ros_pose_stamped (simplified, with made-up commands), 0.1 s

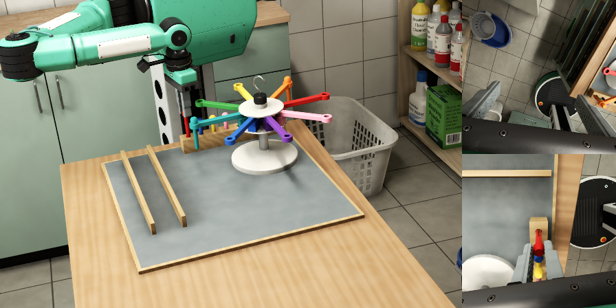R 390 -193 985, 0 0 -100, -100 -2 0, 16. L 569 347 1238, 0 0 -100, 0 -100 0, 110. Base. Camera 2109 -819 1794, -81 35 -46, 44 89 -9
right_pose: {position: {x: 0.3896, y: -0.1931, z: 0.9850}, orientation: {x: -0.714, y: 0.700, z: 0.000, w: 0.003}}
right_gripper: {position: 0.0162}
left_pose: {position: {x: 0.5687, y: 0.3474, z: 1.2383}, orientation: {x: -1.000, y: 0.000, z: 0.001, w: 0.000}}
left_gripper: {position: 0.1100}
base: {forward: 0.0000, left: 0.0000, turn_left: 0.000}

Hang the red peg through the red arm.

right_pose: {position: {x: 0.3897, y: -0.1919, z: 1.0438}, orientation: {x: -0.714, y: 0.700, z: 0.000, w: 0.002}}
right_gripper: {position: 0.0000}
left_pose: {position: {x: 0.5685, y: 0.3475, z: 1.2384}, orientation: {x: -1.000, y: 0.000, z: 0.000, w: 0.000}}
base: {forward: 0.0001, left: -0.0001, turn_left: 0.000}
